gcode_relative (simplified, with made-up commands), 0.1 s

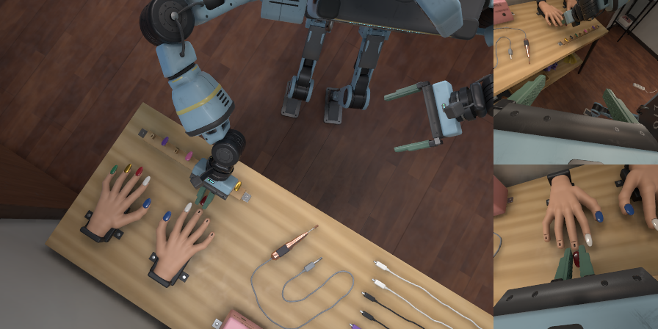R 646 -377 64, 64 -28 -72, -39 -92 1, 13. L 406 49 268, 21 -72 -66, -95 -31 4, 110. Camera 684 -252 1069, -16 -2 -99, -16 99 0

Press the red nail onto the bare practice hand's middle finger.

T1 G91 G1 X0.0 Y0.0 Z0.0 A0.0 B0.0 C0.0 S0.0
